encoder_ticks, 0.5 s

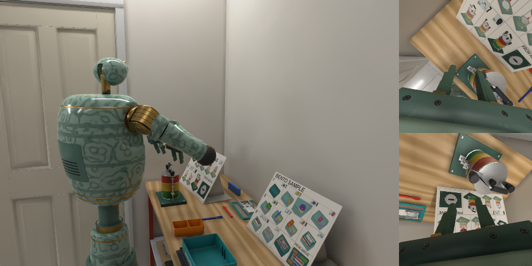R joints 49 36 -60 129 87 -122 119, 389 -112 1117, 35 13 -93, 2 99 15, 37. L joints 46 22 -47 108 84 -128 -82, 477 104 1117, 34 -10 -93, -5 -99 9, 38. Torso joints 507. Base. Camera -785 -1116 1539, 80 58 -17, 59 -81 0
2611,2454,1360,3511,3043,658,3400,37,2572,2297,1518,3275,2999,588,1115,38,507,0,0,2048

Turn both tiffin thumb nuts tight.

done
